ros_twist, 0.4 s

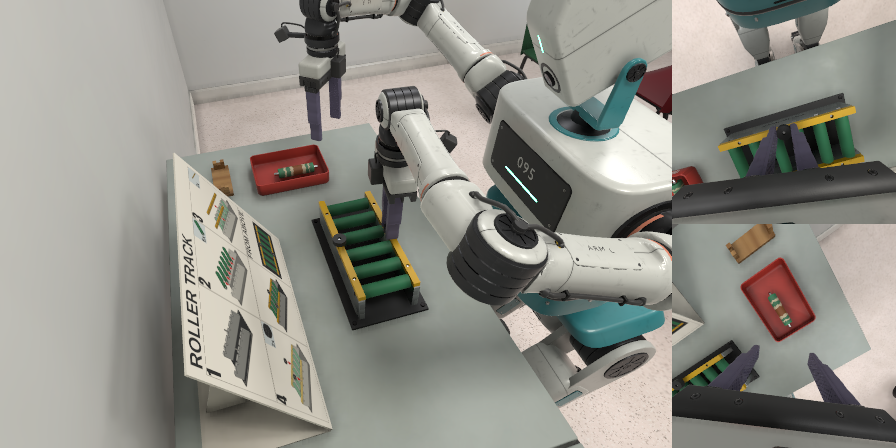R 405 -368 958, 0 0 -100, -63 -78 0, 90. L 348 -80 885, 0 0 -100, 11 99 -1, 25. Base. Camera 588 496 1495, -16 -70 -70, -97 25 -3

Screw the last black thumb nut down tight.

right_twist: {linear: {x: 0.000, y: 0.000, z: 0.000}, angular: {x: 0.00, y: 0.00, z: 0.00}}
right_gripper: {position: 0.090}
left_twist: {linear: {x: -0.001, y: 0.000, z: -0.002}, angular: {x: 0.00, y: -0.01, z: -1.79}}
left_gripper: {position: 0.000}
cmd_vel: {linear: {x: 0.000, y: 0.000}, angular: {z: 0.000}}
